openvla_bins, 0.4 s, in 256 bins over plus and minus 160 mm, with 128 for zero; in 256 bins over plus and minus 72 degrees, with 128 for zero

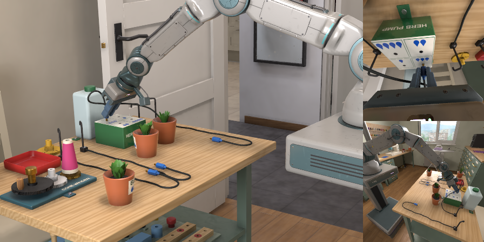R -226 -27 1865, -49 65 59, -59 25 -77, 13. Base. Camera 589, -3 -96 -28

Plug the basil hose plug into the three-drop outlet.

129 147 132 126 129 126 0 128 128 128
